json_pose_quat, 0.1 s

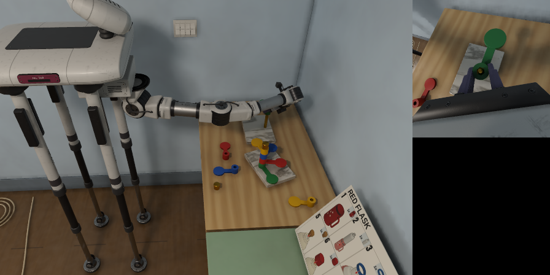R 865 162 139, -34 55 -76, 86 50 -2, 30. Base. Camera 466 -1173 1124, 5 75 -65, 100 -6 0
{"arm": {"position": [0.865, 0.162, 0.139], "rotation": [0.304, -0.469, -0.813, -0.166], "gripper": 0.030}, "base": [0.000, 0.000, 0.000]}

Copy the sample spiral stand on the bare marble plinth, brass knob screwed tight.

{"arm": {"position": [0.865, 0.162, 0.106], "gripper": 0.000}}
